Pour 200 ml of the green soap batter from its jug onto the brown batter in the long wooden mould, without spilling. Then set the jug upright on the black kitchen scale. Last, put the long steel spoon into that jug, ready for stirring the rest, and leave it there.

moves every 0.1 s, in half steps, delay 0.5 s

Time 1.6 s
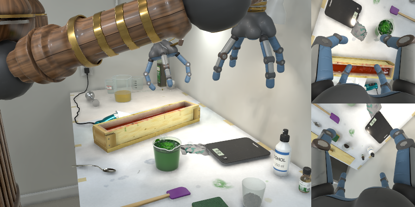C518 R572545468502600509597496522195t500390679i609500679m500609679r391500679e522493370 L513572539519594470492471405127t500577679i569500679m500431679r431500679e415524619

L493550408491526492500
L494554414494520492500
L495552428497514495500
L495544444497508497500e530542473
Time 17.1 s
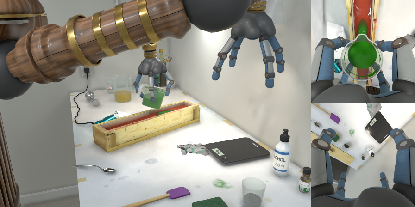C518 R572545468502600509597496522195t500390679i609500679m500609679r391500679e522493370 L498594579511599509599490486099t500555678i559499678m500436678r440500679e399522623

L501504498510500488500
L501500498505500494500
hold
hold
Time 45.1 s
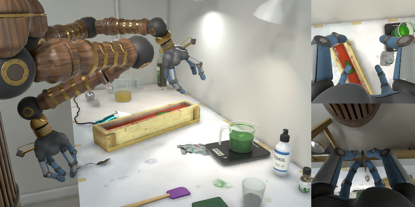C518 R413642486530595507549478584034t500473679i527500679m501527679r473500679e484531487 L536577570549587512575465444133t500576679i576500679m500423679r424500679e415516619

R498496496
R498494499
R498494499
hold
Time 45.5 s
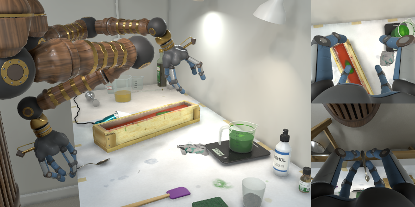C518 R413642486530595507549478584032t500474679i526500679m500526679r474500679e484531487 L536577570549587512575465444133t500576679i576500679m500423679r424500679e415516619

R500498497
hold
hold
R497500497501492498500
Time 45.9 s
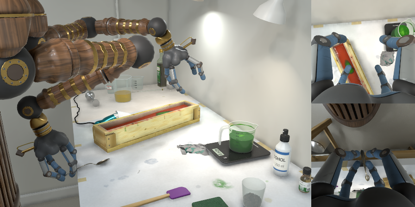C518 R413641486530595507549478584032t500474679i526500679m500526679r474500679e484530487 L536577570549587512575465444133t500576679i576500679m500423679r424500679e415516619

R497500497503482497500
R498500496501478496500
R498500496501478496500
hold
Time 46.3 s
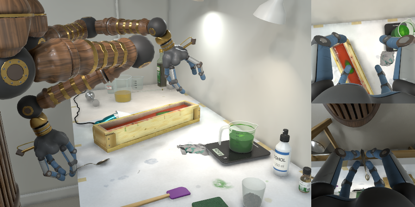C518 R413641486530595507549478584032t500474679i526500679m500526679r474500679e484530487 L536577570549587512575465444133t500576679i576500679m500423679r424500679e415516619

hold
R500500497500500500500
hold
Rt500503500i498500500m500497500r503500500
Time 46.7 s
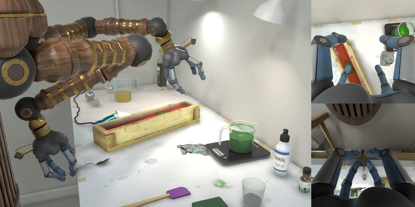C518 R413641486531594512538476590032t500474679i526500679m500526679r474500679e482529489 L536577570549587512575465444133t500576679i576500679m500423679r424500679e415516619

Rt500505500i495500500m500495500r505500500
R498500499t500505500m500495500r505500500
Rt500505500i495500500m500494500r506500500
Rt500505500i495500500m500495500r505500500
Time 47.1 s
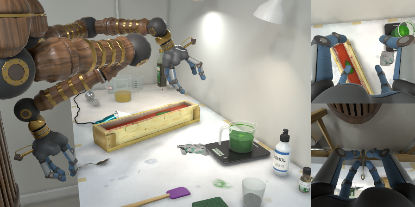C518 R413641485531594513534476591032t500474679i526500679m500526679r474500679e482529489 L536577570549587512575465444133t500576679i576500679m500423679r424500679e415516619

Rt500502499i497500499m500497498r504500498
Rt500504497i493500496m500493496r507500496
Rt500506496i490499494m500490494r509500494
Ri493499496m499493496r507501496
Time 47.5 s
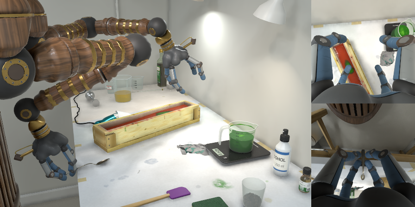C518 R413641486531594513534476591023t500479679i522500679m500521679r478500679e482529489 L536577570549587512575465444133t500576679i576500679m500423679r424500679e415516619

Rt500501500i498500499m500497499r502501499
Rt500501500i498500499m500498499r502501499
Ri497500499m500497499r503501499
Rt500502499i496500498m500496498
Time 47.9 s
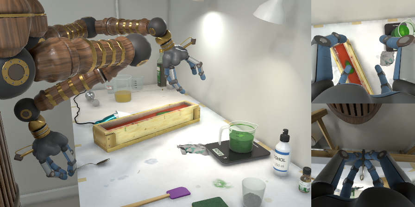C518 R413641486531594513534476591013t500483677i516501677m500516677r484500677e482529489 L536577570549587512575465444133t500576679i576500679m500423679r424500679e415516619

Rt500502499r504501498
hold
hold
Rt500502499
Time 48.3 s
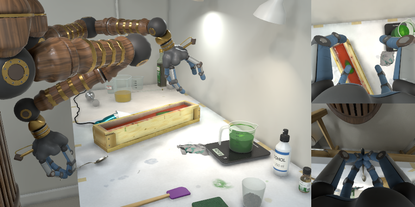C518 R413641486531594513534476591007t500486676i513500675m500512675r488499675e482529489 L536577570549587512575465444133t500576679i576500679m500423679r424500679e415516619

hold
hold
R501498498e501490498
R503494500
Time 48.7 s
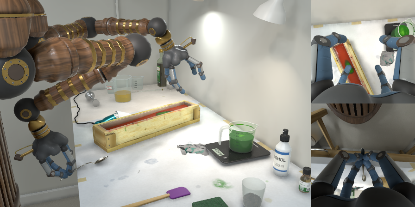C518 R413641486531594513534476591006t500486676i513500675m501512675r488499675e482529489 L536577570549587512575465444133t500576679i576500679m500423679r424500679e415516619

R507490501
R509488502
R512488502
R512486502
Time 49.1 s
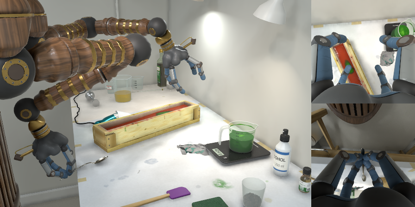C518 R413641486531594513534476591006t500486676i513500675m501512675r488499675e482529489 L536577570549587512575465444133t500576679i576500679m500423679r424500679e415516619

R507490501
hold
hold
R503492500500500503500
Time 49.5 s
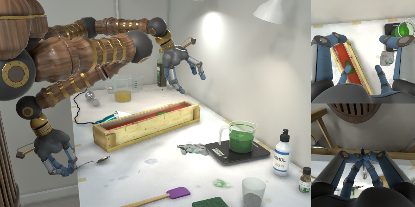C518 R414639486531594513534476591005t500487676i513500675m501512675r488499675e483526488 L536576570549587512575465444133t500576679i576500679m500423679r424500679e415516619

R513486503498502506500
R526474506496504515500e564460444
R538464511492504522500e583440419
R550454515490506528500e593418395
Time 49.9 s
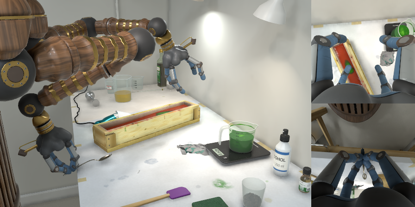C518 R416638487531594513534476591005t500487676i513500675m501512675r488499675e485524487 L536577570549587512575465444133t500576679i576500679m500423679r424500679e415516619

R557446519489508532500e591422375
R559440520487508534500e587440364
R560442521488508537500e575464362
R567444522489512535500
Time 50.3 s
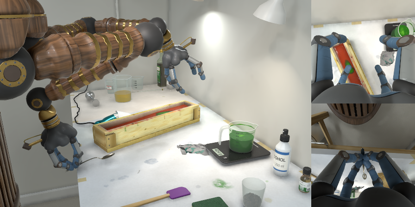C518 R420634488524597510537481591005t500487676i513500675m501512675r488499675e492520481 L536576570549587511575465444133t500576679i576500679m500423679r424500679e415516619

R573444522492514535500
R578448518493516533500
R585452516494520532500e540528383
R591454516496524530500e530532395
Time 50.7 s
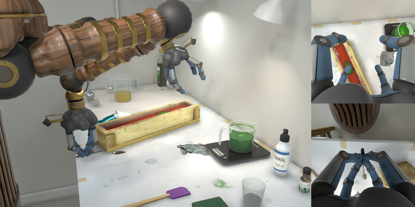C518 R431622492501600500544500590005t500487676i513500675m501512675r488499675e511504456 L536577570549587511575465444133t500576679i576500679m500423679r424500679e415516619

R594454516497524529500e525542401
R594454516497524529500e518544416
R594454516498524530500e512544429
R592454514497524529500e508542447
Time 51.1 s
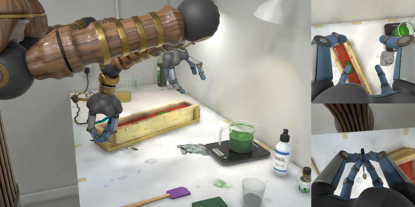C518 R447611497475597495552517584005t500487676i513500675m501512675r488499675e524504428 L536577570549587512575465444133t500576679i576500679m500423679r424500679e415516619

R592456514497524529500e505542463
R591458516498526524500e503536471
R592460514499530520500e502528473
R589462515500532516500e500516474
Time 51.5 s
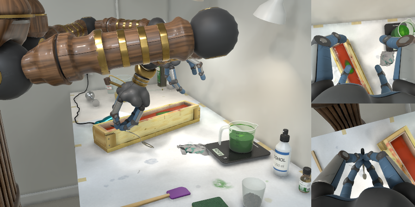C518 R467600501454589500561532573005t500487676i513500675m501512675r488499675e529511407 L536577570549587512575465444133t500576679i576500679m500423679r424500679e415516619

R589464515502534510500e499504476
R588468516501536506500e500500482
R588468516502538504500e500496482
R587468518503538503500e498494480
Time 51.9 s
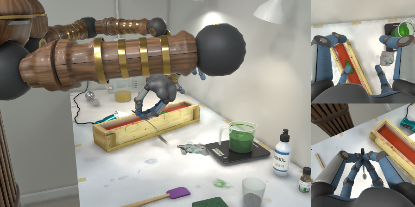C518 R487590506438578509566545560005t500487676i513500675m501512675r488499675e530518396 L536577570549587512575465444133t500576679i576500679m500423679r424500679e414516619

R587470515502538501500e497492482
R588466516502538501500e497490487
R587466518504538501500e497490487
R587470518503538503500e498492493
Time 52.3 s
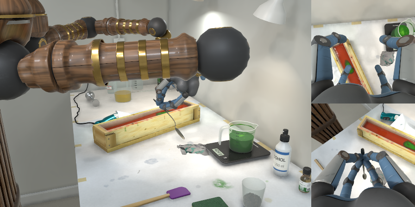C518 R507582510437573526576550542005t500487676i513500675m501512675r488499675e530519390 L536576570549587512575465444133t500576679i576500679m500423679r424500679e414516619

R588474519502540501500e500492503
R589480522503540500500e502496510
R589488525503538500500e501496514
R591496529501538498500e502496525
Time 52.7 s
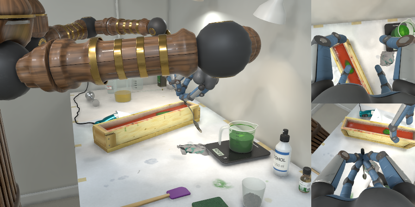C518 R527575515446572544583552519005t500487676i513500675m501512675r488499675e530516386 L536576570549587512575465444133t500576679i576500679m500423679r424500679e414516619

R592500530501540498500e504498532
R591504531501540498500e503502534
R589504530500538497500e502498541
R576504527500534497500e502498541
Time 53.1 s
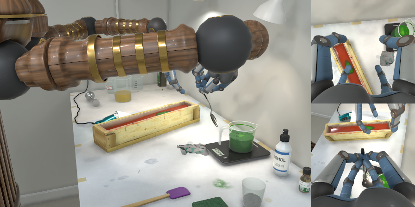C518 R547571521459570559585553495005t500487676i513500675m501512675r488499675e529514385 L536577570549587512575465444133t500576679i576500679m500423679r424500679e414516619

R562502523501528498500e501496537
R543502515501520498500e500500528
R525500508500512497500
hold
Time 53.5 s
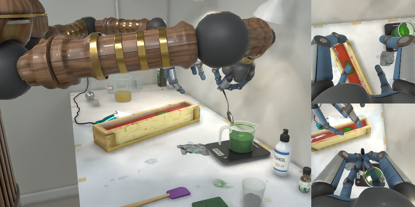C518 R569571528477570568580553472005t500487676i513500675m501512675r488499675e530512390 L536577570549587512575465444133t500576679i576500679m500423679r424500679e414516619

hold
R497498497
hold
R497502497
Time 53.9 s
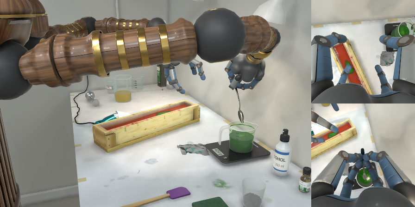C518 R582572533489570571573553458005t500487676i513500675m501512675r488499675e530511397 L536577570549587512575465444133t500576679i576500679m500423679r424500679e414516619

R498524496
R499548494
R498564493
R498570493e504550508
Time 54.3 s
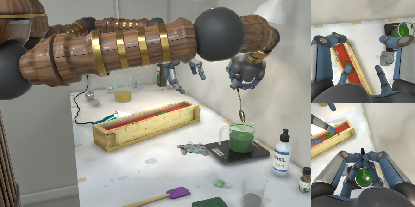C518 R583572534491570571573553457005t500487676i513500675m501512675r488499675e530511397 L536576570549587512575465444133t500576679i576500679m500423679r424500679e414516619

R498570493e502548510
R497566495e501546511
R498554496e500538513
R498540496e500532513
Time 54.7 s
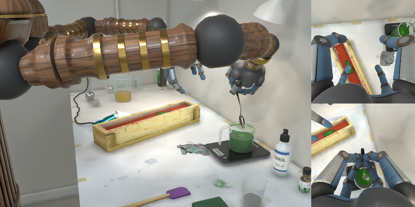C518 R583579533491570570573553457005t500487676i513500675m501512675r488499675e530514397 L536577570549587512575465444133t500576679i576500679m500423679r424500679e414516619

R497528495e499528510
R498518496e500518513
R498506496
hold
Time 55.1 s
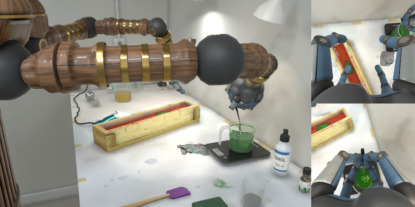C518 R583594533491570571573553457005t500487676i513500675m501512675r488499675e531523398 L536576570549587512575465444133t500576679i576500679m500423679r424500679e414516619

hold
hold
hold
Rt500499500i499500499m499499500r501501500
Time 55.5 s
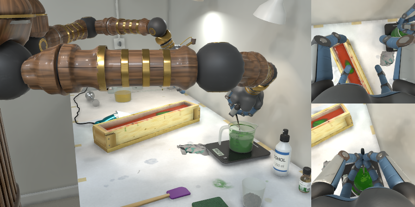C518 R583600533491570571573553457005t500487676i513500675m501511675r488499675e531527398 L536576570549587512575465444133t500576679i576500679m500423679r424500679e414516619

Rt500489502i510500502m499511502r489501502
Rt500479503i523500504m499523504r477501504
Rt500477502i526500503m500527503r473500503
Rt500484501
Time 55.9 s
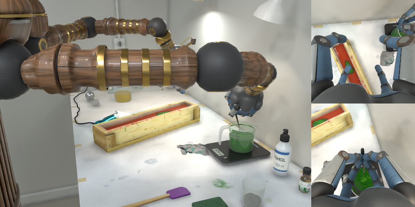C518 R583600532491570570573552457005t500486676i513500675m501511675r488499675e531527398 L536577570549587512575465444133t500576679i576500679m500423679r424500679e414516619

Rr490500501
hold
hold
hold
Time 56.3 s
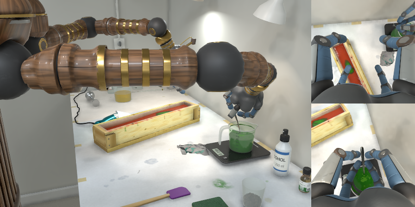C518 R583600532491570570573552457034t500471679i526500678m500525677r474500678e531527398 L536577570549587512575465444133t500576679i576500679m500423679r424500679e414516619

hold
hold
hold
hold
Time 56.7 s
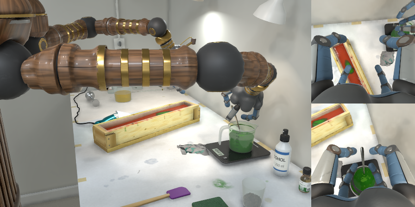C518 R583600532491570571573553457060t500460679i540500678m500540679r460500679e531527398 L536577570549587512575465444133t500576679i576500679m500423679r424500679e414516619

hold
R499496494
R501490490
R500482482
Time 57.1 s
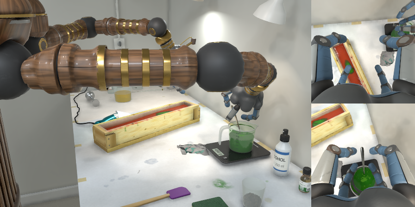C518 R583600532491570571573553457060t500460679i540500678m500540679r460500679e531527398 L536577570549587512575465444133t500576679i576500679m500423679r424500679e414516619

R500472472
R496458461
R490448453
R479438446e494460448
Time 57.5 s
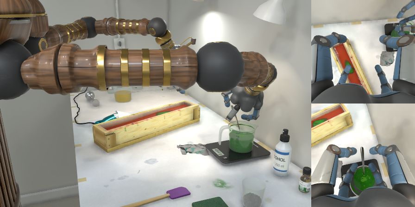C518 R583600532491570570573553457060t500460679i540500678m500540679r460500679e531527398 L536577570549587512575465444133t500576679i576500679m500423679r424500679e414516619

R471430442e490454440
R465426439e486452436
R460424438e483450439
R461426441e480452442
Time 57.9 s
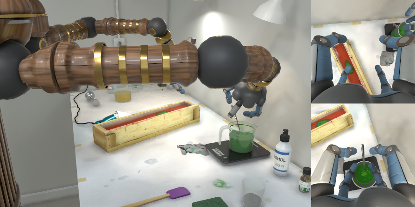C518 R583593526491570571573552457060t500460679i540500678m500540679r460500679e530524392 L536577570549587511575465444133t500576679i576500679m500423679r424500679e414516619

R463434448e481462451
R471448460e485476464
R483466473e491488480
R492480485e496498492
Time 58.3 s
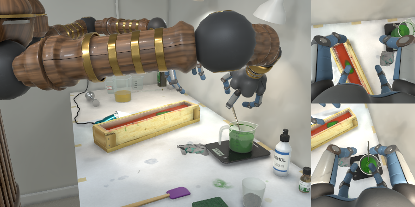C518 R576579513492570571574552457060t500460679i540500678m500540679r460500679e528512377 L536577570549587511575465444133t500576679i576500679m500423679r424500679e414516619

Re502506501
hold
hold
hold
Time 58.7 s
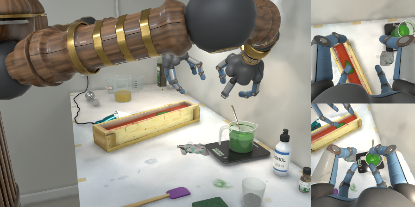C518 R570566503492570571574552457060t500460679i540500678m500540679r460500679e523501365 L536576570549587512575465444133t500576679i576500679m500423679r424500679e414516619

R497498497
hold
hold
hold
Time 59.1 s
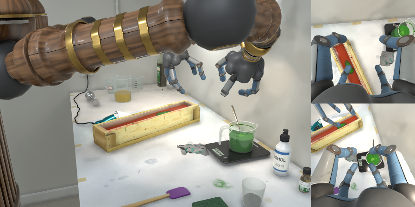C518 R569565503491570571573552457060t500460679i540500678m500540679r460500679e522500363 L536577570549587512575465444133t500576679i576500679m500423679r424500679e414516619

hold
hold
hold
hold
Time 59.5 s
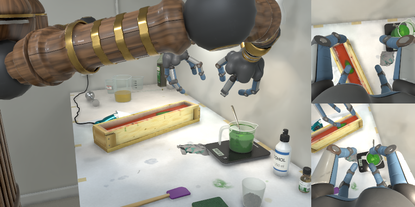C518 R569565502491570571573553457060t500460679i540500678m500540679r460500679e522500363 L536576570549587512575465444133t500576679i576500679m500423679r424500679e414516619

hold
hold
hold
hold
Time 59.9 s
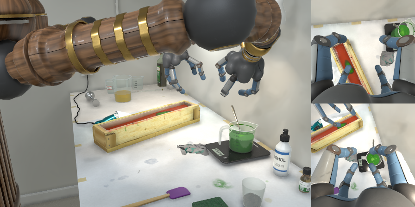C518 R569565502491570571573553457060t500460679i540500678m500540679r460500679e523500363 L536576570549587512575465444133t500576679i576500679m500423679r424500679e414516619

hold
hold
hold
hold
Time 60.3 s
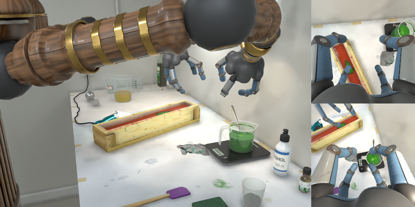C518 R569565502491570571573553457060t500460679i540500678m500540679r460500679e523500363 L536576570549587512575465444133t500576679i576500679m500423679r424500679e414516619

done
